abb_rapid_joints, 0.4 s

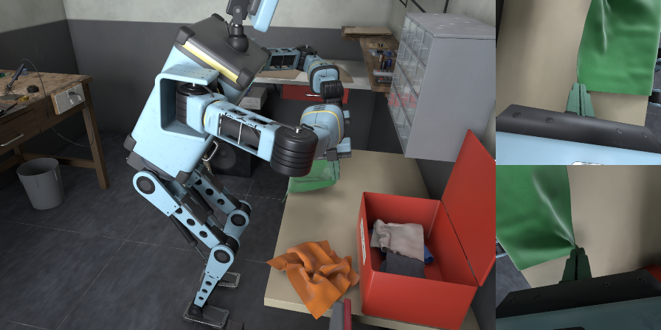R joints 116 33 -93 115 -109 84 -6, 483 -107 74, 21 1 -98, 98 -1 21, 2. L joints 117 50 -98 120 76 -53 157, 487 122 76, 23 -43 -87, -96 4 -27, 1. Torso joints 340. Base. Camera 430 -1146 672, -19 85 -49, 97 22 0
T_ROB_R: MoveAbsJ [116.0,33.3,-93.2,115.4,-109.2,84.1,-6.2], vmax, fine, tool0;
T_ROB_R: g_MoveTo 1.9;
T_ROB_L: MoveAbsJ [116.6,49.9,-97.6,119.7,76.2,-53.0,156.6], vmax, fine, tool0;
T_ROB_L: g_MoveTo 0.7;
Set_torso [339.6];
Set_base [0.0,0.0,0.0];

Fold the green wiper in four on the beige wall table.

T_ROB_R: MoveAbsJ [115.3,31.4,-94.5,107.3,-116.9,79.1,-10.4], vmax, fine, tool0;
T_ROB_R: g_MoveTo 0.3;
T_ROB_L: MoveAbsJ [116.5,46.0,-99.1,111.0,69.9,-48.1,155.5], vmax, fine, tool0;
T_ROB_L: g_MoveTo 1.9;
Set_torso [338.6];
Set_base [-0.2,0.0,0.0];
